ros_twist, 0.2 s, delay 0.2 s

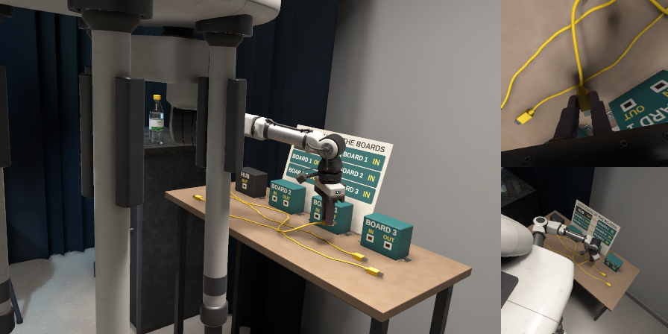R 620 -218 72, 10 -2 -99, 71 71 6, 16. Camera -561 -591 499, 85 47 -23, 49 -87 7

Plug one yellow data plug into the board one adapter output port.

twist: {linear: {x: 0.060, y: 0.057, z: -0.033}, angular: {x: -0.10, y: 0.06, z: 0.71}}
gripper: {position: 0.000}
